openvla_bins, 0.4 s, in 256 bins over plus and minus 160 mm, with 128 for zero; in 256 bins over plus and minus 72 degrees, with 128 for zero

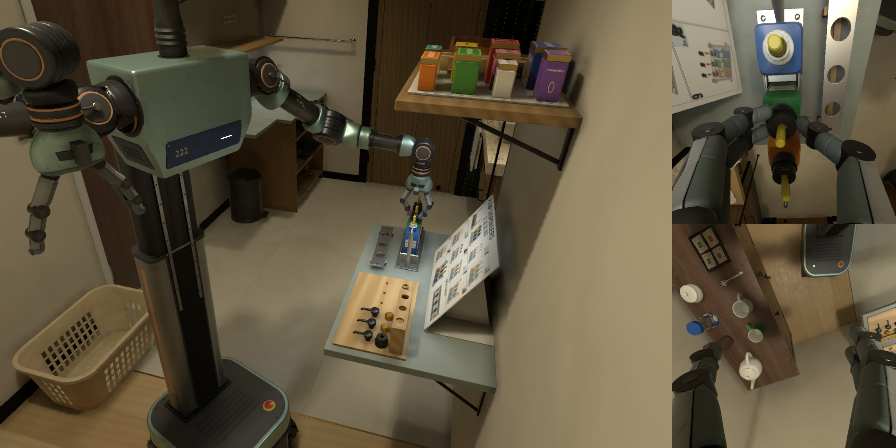R -366 -3 641, -3 86 51, 57 -40 72, 126, tips 0 -75 146, 12 74 147, -12 74 147. L 280 -41 1525, -2 86 50, -94 -19 29, 24, tips 0 20 146, 12 -20 146, -12 -22 146. Base. Camera 882, 3 -86 -51

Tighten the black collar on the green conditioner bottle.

127 128 128 128 128 128 255 128 128 128 128 128 128 128 128 128 127 133 132 127 165 150 14 128 118 123 128 134 125 128 136 125 128 128 128
